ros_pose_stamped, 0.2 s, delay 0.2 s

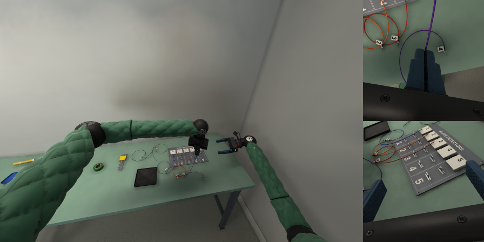R 772 -401 126, 28 90 -34, 95 -30 0, 110. L 680 -207 186, 7 -1 -100, -45 -89 -3, 2. Base. Camera 154 -23 756, 84 -14 -52, -16 -99 0
right_pose: {position: {x: 0.7720, y: -0.4013, z: 0.1260}, orientation: {x: -0.659, y: -0.485, z: -0.462, w: 0.342}}
right_gripper: {position: 0.1100}
left_pose: {position: {x: 0.6803, y: -0.2066, z: 0.1861}, orientation: {x: -0.972, y: 0.234, z: -0.034, w: 0.005}}
left_gripper: {position: 0.0017}
base: {forward: 0.0000, left: 0.0000, turn_left: 0.000}

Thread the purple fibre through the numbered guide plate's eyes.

right_pose: {position: {x: 0.7718, y: -0.3997, z: 0.1268}, orientation: {x: -0.660, y: -0.485, z: -0.462, w: 0.341}}
left_pose: {position: {x: 0.6801, y: -0.2046, z: 0.0740}, orientation: {x: -0.971, y: 0.235, z: -0.029, w: 0.008}}
left_gripper: {position: 0.0047}
base: {forward: 0.0000, left: -0.0001, turn_left: -0.001}
